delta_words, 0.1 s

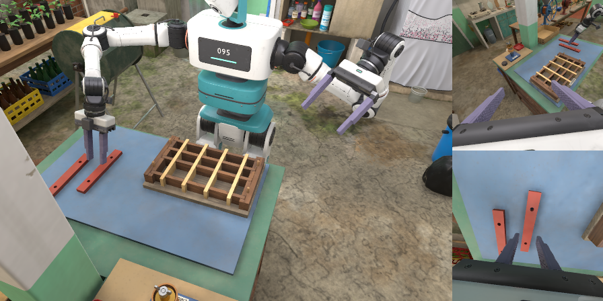R -445 762 767, -12 94 -32, 93 0 -35, 46. L 287 509 696, -65 64 -41, -54 0 84, 128. Base. Camera 1701, 1 68 73, 100 -2 0

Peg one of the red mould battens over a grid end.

R down 5 tipaway 0 L right 0 B500500500
